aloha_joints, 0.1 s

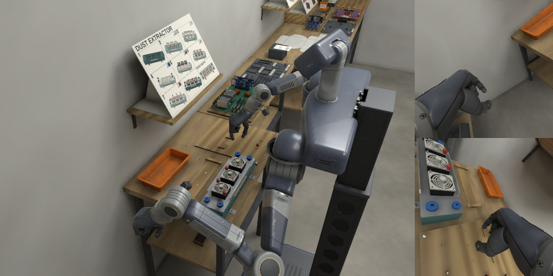R joints 79 91 -110 115 91 -35 -13, 406 -227 80, 0 1 -100, 71 70 0, 20, tips 15 22 124, 15 72 126, 6 43 74, -10 40 66, -21 39 59. L joints 93 59 -61 101 65 -84 -8, 418 464 154, -1 0 -100, -100 1 1, 11, tips 15 -29 125, 15 -65 126, 7 -44 74, -10 -40 66, -21 -39 60. Torso joints 554. Base. Camera -69 1030 1064, 36 -72 -59, -90 -45 -1
[1.618, 1.025, -1.066, 1.763, 1.137, -1.464, -0.134, 0.11, 0.015, -0.029, 0.125, 0.015, -0.065, 0.126, 0.007, -0.044, 0.074, -0.010, -0.040, 0.066, -0.021, -0.039, 0.060, 1.381, 1.586, -1.911, 2.009, 1.584, -0.615, -0.223, 0.21, 0.015, 0.022, 0.124, 0.015, 0.072, 0.126, 0.006, 0.043, 0.074, -0.010, 0.040, 0.066, -0.021, 0.039, 0.059, 0.554, 0.000, 0.000, 0.000]

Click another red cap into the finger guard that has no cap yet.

[1.618, 1.024, -1.067, 1.764, 1.136, -1.464, -0.134, 0.11, 0.016, -0.029, 0.124, 0.015, -0.065, 0.126, 0.007, -0.044, 0.074, -0.010, -0.040, 0.066, -0.021, -0.039, 0.060, 1.483, 1.517, -1.886, 1.890, 1.746, -0.698, -0.534, 0.21, 0.014, 0.022, 0.124, 0.015, 0.072, 0.125, 0.006, 0.043, 0.074, -0.010, 0.041, 0.066, -0.021, 0.039, 0.059, 0.554, 0.000, 0.000, 0.000]
